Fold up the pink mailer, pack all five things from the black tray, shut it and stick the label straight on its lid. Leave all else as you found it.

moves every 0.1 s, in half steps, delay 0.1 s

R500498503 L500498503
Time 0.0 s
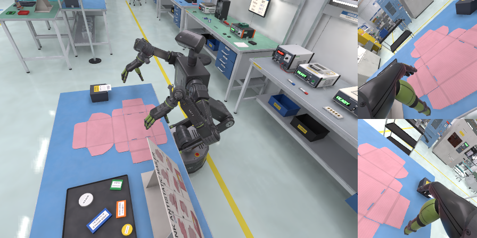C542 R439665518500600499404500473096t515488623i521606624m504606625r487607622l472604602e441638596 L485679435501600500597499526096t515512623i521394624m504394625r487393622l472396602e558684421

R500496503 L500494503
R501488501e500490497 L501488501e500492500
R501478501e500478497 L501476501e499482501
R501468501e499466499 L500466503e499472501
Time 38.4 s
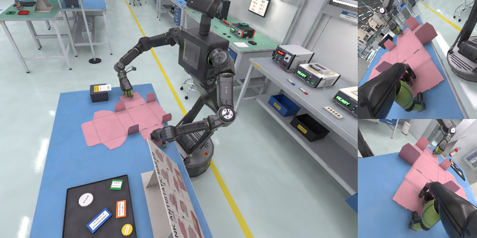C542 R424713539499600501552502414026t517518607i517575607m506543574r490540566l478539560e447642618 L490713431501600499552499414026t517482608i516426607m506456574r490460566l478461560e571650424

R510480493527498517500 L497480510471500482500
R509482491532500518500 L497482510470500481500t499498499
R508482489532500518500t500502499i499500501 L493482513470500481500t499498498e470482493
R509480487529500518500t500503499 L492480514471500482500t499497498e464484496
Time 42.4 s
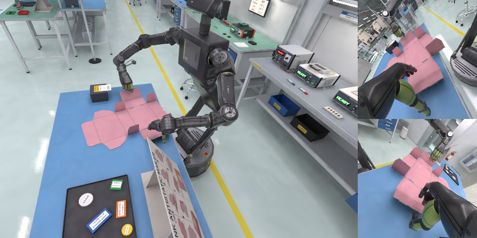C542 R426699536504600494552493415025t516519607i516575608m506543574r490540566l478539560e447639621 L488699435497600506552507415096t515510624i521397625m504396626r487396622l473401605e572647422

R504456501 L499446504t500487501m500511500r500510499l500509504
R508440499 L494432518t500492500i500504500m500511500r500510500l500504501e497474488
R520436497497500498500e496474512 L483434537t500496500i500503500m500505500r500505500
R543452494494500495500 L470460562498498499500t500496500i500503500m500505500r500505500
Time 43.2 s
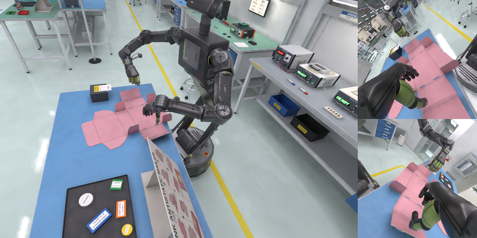C542 R444683533509598485551482416025t516519607i516575608m506543574r490540566l478539560e449633629 L477684457499600503553503415066t515493625i521412626m504412626r488412622l473411609e561646422

R585496485487500491500 L455498591496498499500t500495500i500502500m500502500
R585496485487500491500 L457508587t500502500i500500499m500501500
R584494486486500492500 L462522576498498499500
R584494486486500492500 L473548555
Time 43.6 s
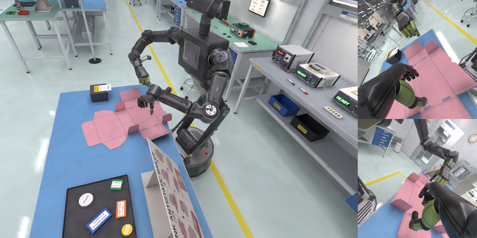C542 R462683529515596475550471418025t516519607i516575608m506543574r490540566l478539560e452634632 L467686475500600500554500416063t515492625i521414625m504413626r488412622l473411609e547650428

R585496485487500491500 L485570534e484526523
R583502484489500492500 L498580513499500502500i500500501
R578512484487500493500 L502578501
R563534488491500496500e506524495 L504564498500500500500
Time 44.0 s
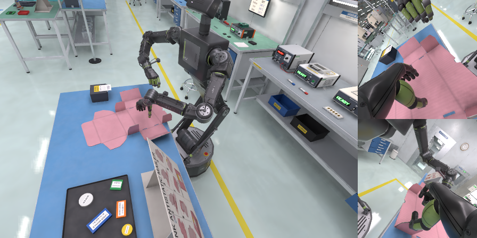C542 R480683525520592466548461422025t516519607i516575608m506543574r490540566l478539560e454638633 L465702480500600500555500416065t515493625i521413626m504413626r488412622l473411609e546656433

R542554493495500496500e507530490 L503546500
R520562497497500498500e509532491 L502532501
R507564500 L503522500
R502552501 L504524498
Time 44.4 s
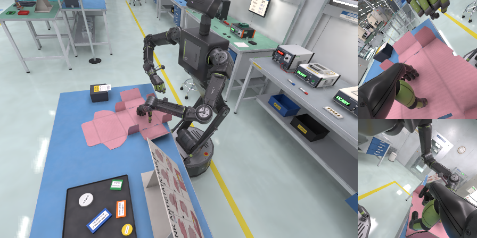C542 R485695524522591464547458423025t516519607i516575608m506543574r490540566l478539560e456643632 L465709480499600501555501416063t515493625i521414626m504415625r488412622l473411609e546658434

R500538500 L505530496m500498500
R498520499
Li500497499m500497500
hold
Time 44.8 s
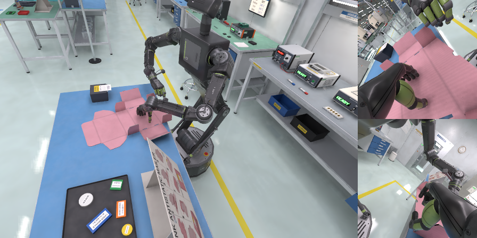C542 R486702525522591464547458423025t516519607i516575608m506543574r490540566l478539560e457647630 L464709480499600501555501416064t515494625i521415625m504414625r488412622l473411609e546658435

Lt500499500i500496500
hold
R500498497
R498498496 Lt499498499i499496500m500498501
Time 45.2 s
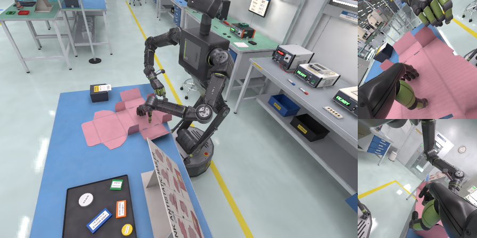C542 R486702524522591464547458423025t516519607i516575608m506543574r490540566l478539560e457647631 L464709480499600500554501416065t516494624i522415625m504413625r488412622l473411609e546658435

R496500495 Lt499498500i499496500
Lm499498501
Li499495500
hold
Li499495501m500498502
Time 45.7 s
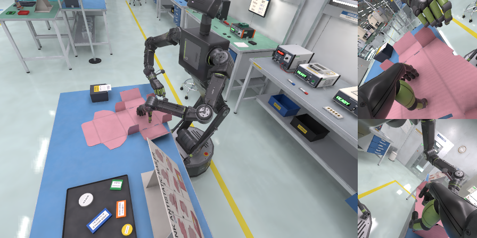C542 R485702524522591464547458423025t516519607i516575608m506543574r490540566l478539560e457647630 L464709480499600501554501416065t515494624i521414625m504413625r488412622l473411609e546659435

R491502499495500496500 L505532496t499498501
R478506499489500492500 L505536496
R472506497487500491500 L505538496i499494500
R474504491
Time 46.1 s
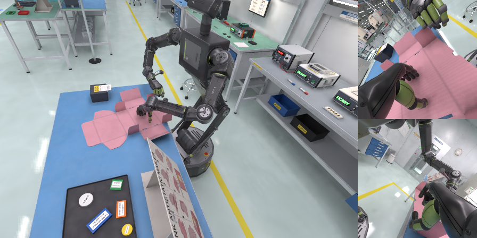C542 R482702524526587458545451426025t516519607i516575608m506543574r490540566l478539560e459649631 L464709480498600501555502416064t515494625i521415626m504414626r488412622l473411609e546659435

R477496488
R482486487 Li499493499
R485480489 Lt498497500
R485476489 Lt498497500i499493499m499497501
